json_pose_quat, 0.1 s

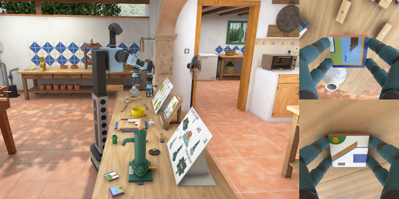R 477 -15 15, 0 0 -100, -75 -66 0, 57, tips 19 -36 131, 19 36 131, -19 37 131, -19 -37 131. L 305 -16 162, 0 0 -100, -100 0 0, 52, tips 19 33 131, 19 -35 131, -19 -35 131, -19 34 131. Base. Camera -748 -2192 706, 47 84 -29, 87 -49 1
{"right": {"position": [0.477, -0.015, 0.015], "rotation": [0.001, -0.910, 0.414, 0.000], "gripper": 0.057, "thumb": [0.019, -0.036, 0.131], "index": [0.019, 0.036, 0.131], "middle": [-0.019, 0.037, 0.131], "ring": [-0.019, -0.037, 0.131]}, "left": {"position": [0.305, -0.016, 0.162], "rotation": [0.001, -0.708, 0.707, 0.002], "gripper": 0.052, "thumb": [0.019, 0.033, 0.131], "index": [0.019, -0.035, 0.131], "middle": [-0.019, -0.035, 0.131], "ring": [-0.019, 0.034, 0.131]}, "base": [0.000, 0.000, 0.000]}

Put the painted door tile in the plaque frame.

{"right": {"gripper": 0.039, "thumb": [0.019, -0.029, 0.130], "index": [0.019, 0.025, 0.130], "middle": [-0.019, 0.025, 0.130], "ring": [-0.019, -0.026, 0.130]}, "left": {"rotation": [0.002, -0.708, 0.707, 0.002], "gripper": 0.037, "thumb": [0.019, 0.023, 0.129], "index": [0.019, -0.017, 0.128], "middle": [-0.019, -0.018, 0.128], "ring": [-0.019, 0.017, 0.128]}}
